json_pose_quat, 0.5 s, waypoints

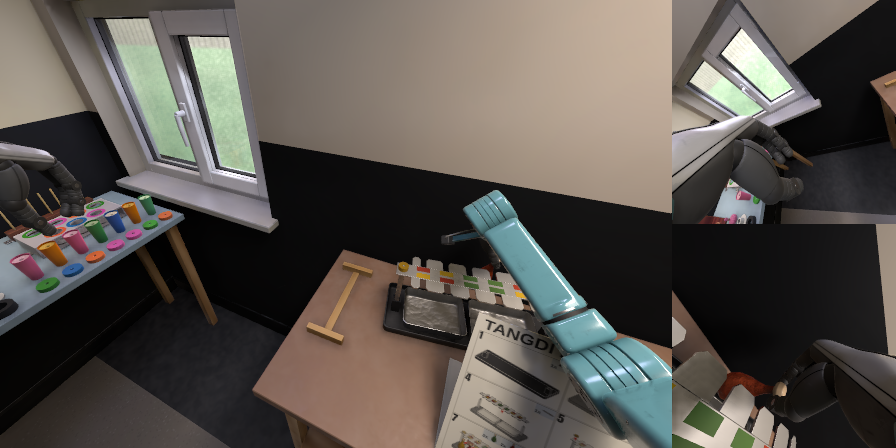R 562 -445 187, -20 -38 -90, 86 -52 3, 7, tips 17 31 124, 15 62 126, 6 45 63. L 495 367 415, 0 0 -100, -100 1 0, 32, tips 15 -23 124, 24 -70 125, 6 -70 125. Base. Head -6 36. Camera 129 -9 643, 80 -8 -59, -10 -99 0
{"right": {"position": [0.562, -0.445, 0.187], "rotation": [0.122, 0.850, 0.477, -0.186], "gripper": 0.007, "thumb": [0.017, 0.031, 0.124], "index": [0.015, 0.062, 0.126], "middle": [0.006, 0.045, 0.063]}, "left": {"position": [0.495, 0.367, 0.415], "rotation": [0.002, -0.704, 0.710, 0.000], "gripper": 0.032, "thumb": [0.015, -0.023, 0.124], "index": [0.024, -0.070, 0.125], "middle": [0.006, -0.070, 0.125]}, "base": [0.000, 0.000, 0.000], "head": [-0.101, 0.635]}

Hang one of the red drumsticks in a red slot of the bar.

{"right": {"position": [0.606, -0.332, 0.186], "rotation": [0.121, 0.850, 0.477, -0.186], "gripper": 0.000, "thumb": [0.018, 0.039, 0.122], "index": [0.016, 0.054, 0.124]}}
